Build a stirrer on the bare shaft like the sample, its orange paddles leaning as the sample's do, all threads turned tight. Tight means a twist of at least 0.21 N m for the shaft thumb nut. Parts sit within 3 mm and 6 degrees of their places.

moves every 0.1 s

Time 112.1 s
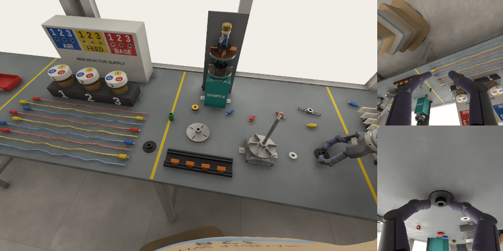C552 R613643327467591527435500424030t500476630i500523630e636544263 L403577288513597522414500552034t500525646i500475647e364509227 E486552

Rt500503500i500495500
Ri500495500
Rt500503499
Rt500503499i500495500
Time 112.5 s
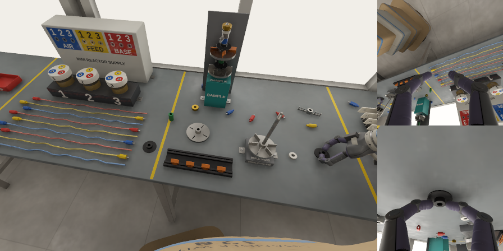C552 R613643327467591527435500424022t500479630i500518630e636544263 L403577288513597522414500552034t500525646i500475647e364509227 E486552

Rt500504500i500495500
Rt500501500i500500501
Rt500502498i500495497
Rt500506496i500489493
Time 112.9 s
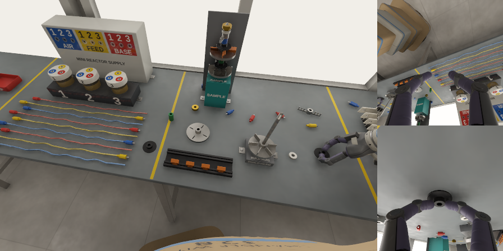C552 R613643327467591527435500424018t500481630i500516631e636544263 L403577288513597522414500552034t500525646i500475647e364509227 E486552

Rt500509495i500484490
R498493499i500486492
R496483501t500510496i500485492
R490471505500499500500
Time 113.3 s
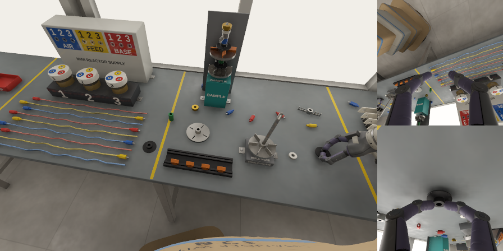C552 R612641327468591527435500424015t500482629i500514629e636544262 L403577288513597522414500552034t500525646i500475647e364509227 E486552

R481460510500497500500
R473453514500495500500
R468449516500493500500
R467449516500492500500
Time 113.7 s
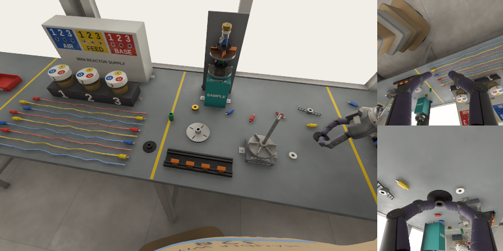C552 R602622332466591526440500420015t500483629i500515630e636543263 L403577288513597522414500552034t500525646i500475647e364509227 E486552

R465449516500491500500
R464450514500491500500
R462450513500490500500
R460451511499490500500
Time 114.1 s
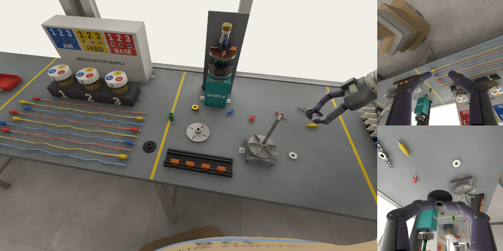C552 R588602339463591522451501413015t500483629i500515630e633538274 L403577287513597522414500552034t500525646i500475647e364509227 E486552

R459453508499489500500
R455456504500489500500e481476531
R452462498500489501500e481472525
R453474489500489501500e484471516
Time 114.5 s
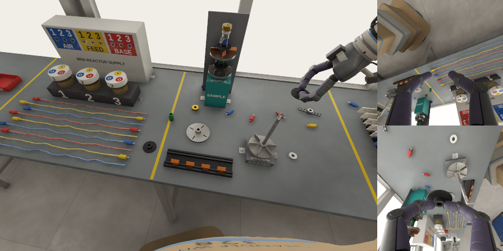C552 R569584341461591515465500406015t500483629i500515630e626529286 L403577287513597522414500552034t500525646i500475647e364509227 E486552

R456490478500489500500
R462504472500489500500
R470513470499490501500
R481513477499493501500
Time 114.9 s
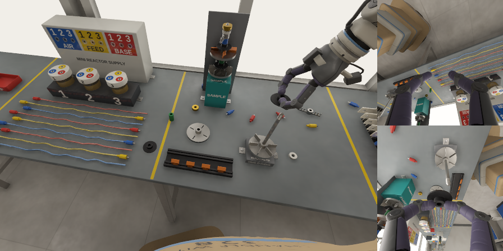C552 R554584331459591509479500402015t500483629i500515630e623524289 L403577287513597522414500552034t500525646i500475647e364509227 E486552

R492507488
R498501496500499501500
R500499499
hold
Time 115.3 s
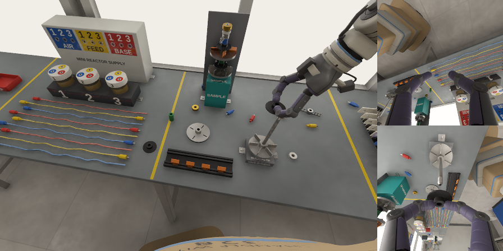C552 R551586328458591508482500402015t500483629i500515630e623525290 L403577287513597522415500552034t500525646i500475647e364509227 E486552

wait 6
R501499499
hold
hold
hold
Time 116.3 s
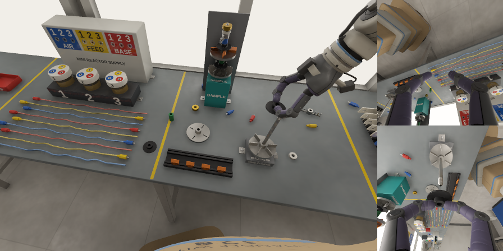C552 R552586328458591508482500402015t500483629i500515630e623525289 L403577287513597522414500552034t500525646i500475647e364509227 E486552

R510502496
R519506495
R517510495
R509514497
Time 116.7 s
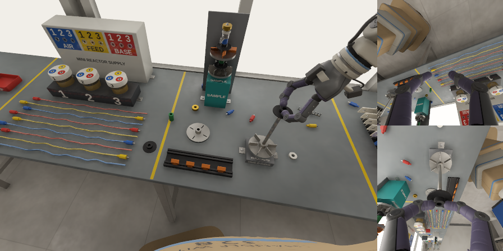C552 R557590327458591508482500402015t500483629i500515630e626528286 L403577287513597522415500552034t500525646i500475647e364509227 E486552

R502520499
R500525499
R500533499
R501538498
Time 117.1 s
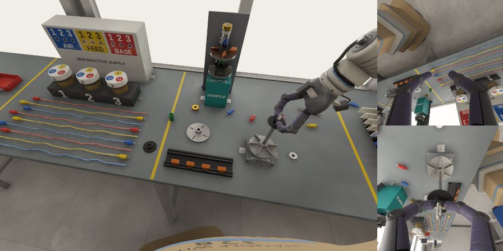C552 R557600327458591507482500402015t500483629i500514630e627532286 L403577287513597522415500552034t500525646i500475647e364509227 E486552

R501541499
R500541499
R500540499
R501536499e497508507
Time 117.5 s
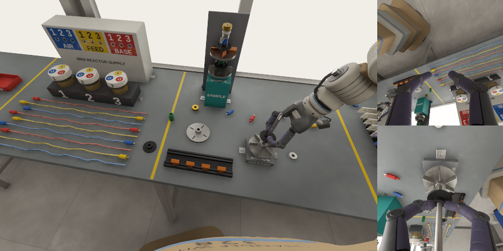C552 R557620327458591507482500402015t500483629i500514630e626537288 L403577287513597522414500552034t500525646i500475647e364509227 E486552

R501528498e496505506
R501517498
R501508499
hold
